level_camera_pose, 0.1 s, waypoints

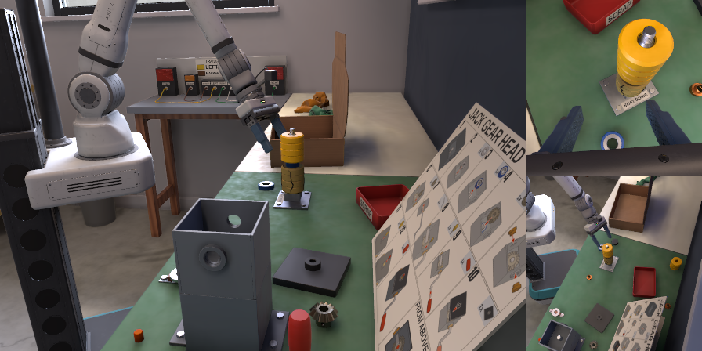R 23 294 1035, 45 82 -36, -56 -6 -83, 74. Camera 421, -1 34 94, 100 4 0
R506574509545582464444494417074

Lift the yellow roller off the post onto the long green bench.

R508566501555568451435497424074
